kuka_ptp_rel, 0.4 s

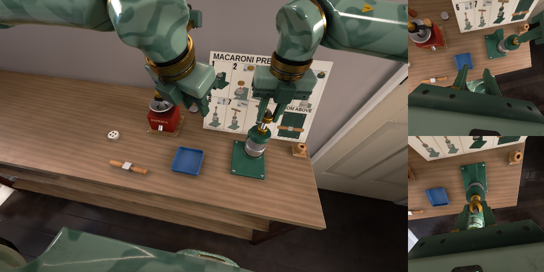R joints 108 26 -93 99 -116 111 33, 457 -87 1089, 0 -1 -100, 8 -100 1, 27. L joints 118 36 -91 127 -117 96 39, 400 84 1142, 32 -15 -93, -41 -91 0, 35. Torso joints 353. Base. Camera 133 15 1383, 61 12 -78, 19 -98 0

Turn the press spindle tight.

R: PTP_REL {A1 -4.02, A2 0.05, A3 5.53, A4 0.15, A5 -6.34, A6 6.17, A7 43.79}
R: GRIP(12.7)
L: PTP_REL {A1 0.37, A2 -0.08, A3 0.24, A4 -0.08, A5 0.30, A6 0.27, A7 -0.13}
SET_torso({t1 -2.4})
